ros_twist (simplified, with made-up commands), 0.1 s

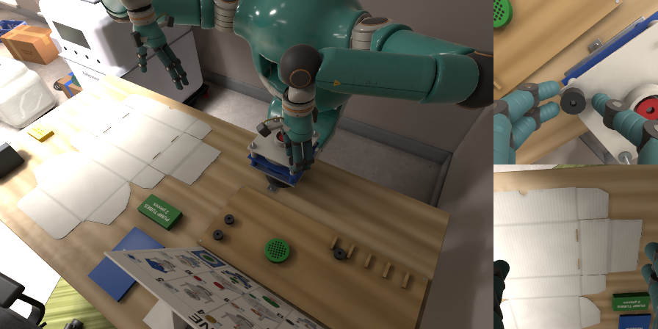R 438 -220 957, 0 0 -100, 0 100 0, 126, tips 0 -75 146, 12 74 147, -12 74 147. L 470 203 888, 0 0 -100, -64 -77 0, 30, tips 0 24 145, 12 -23 146, -12 -23 146. Base. Camera 882 392 1406, -51 -40 -77, -55 83 -7

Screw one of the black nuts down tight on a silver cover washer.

right_twist: {linear: {x: 0.000, y: 0.000, z: 0.000}, angular: {x: 0.00, y: 0.00, z: 0.00}}
right_gripper: {position: 0.126}
right_thumb: {thumb_x: 0.000, thumb_y: 0.000, thumb_z: 0.000}
right_index: {index_x: 0.000, index_y: 0.000, index_z: 0.000}
right_middle: {middle_x: 0.000, middle_y: 0.000, middle_z: 0.000}
left_twist: {linear: {x: 0.000, y: -0.004, z: -0.006}, angular: {x: -0.01, y: 0.02, z: 2.12}}
left_gripper: {position: 0.025}
left_thumb: {thumb_x: 0.000, thumb_y: -0.041, thumb_z: 0.000}
left_index: {index_x: 0.000, index_y: 0.038, index_z: 0.001}
left_middle: {middle_x: 0.000, middle_y: 0.038, middle_z: 0.000}
cmd_vel: {linear: {x: 0.000, y: 0.000}, angular: {z: 0.00}}
